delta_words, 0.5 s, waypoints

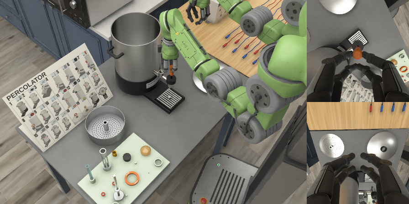R 217 986 1217, 0 100 0, 75 0 -67, 12, tips 19 -14 146, 18 14 147, -18 14 147, -18 -14 146. L 73 1006 921, 0 100 0, 14 0 -99, 16, tips 18 15 145, 18 -17 146, -18 -5 146, -18 4 146. Base. Camera 1256, 1 81 59, 100 -1 0

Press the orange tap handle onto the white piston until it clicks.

R right 0t500500500i500500500m500500500 L right 1 down 3 close 15t500471484i500543472m500542466r500459467 B500500500
